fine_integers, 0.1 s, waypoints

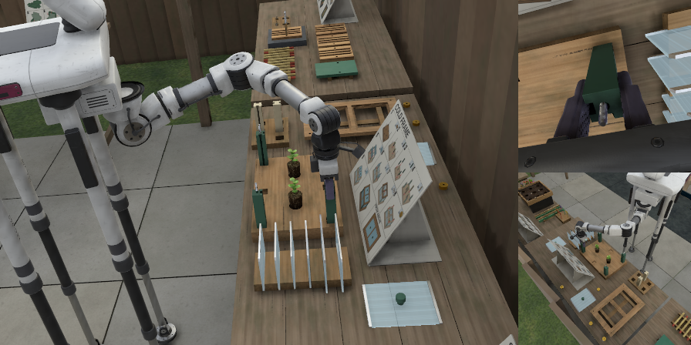R 732 -307 144, 2 0 -100, -25 -97 0, 27. Base. Camera 363 -1466 1058, 13 82 -56, 97 -23 -11
73180,-30710,14423,31151,-4024,259,2719,0,0,0

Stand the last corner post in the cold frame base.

73216,-30708,13314,31080,-4220,38,0,-2,7,0
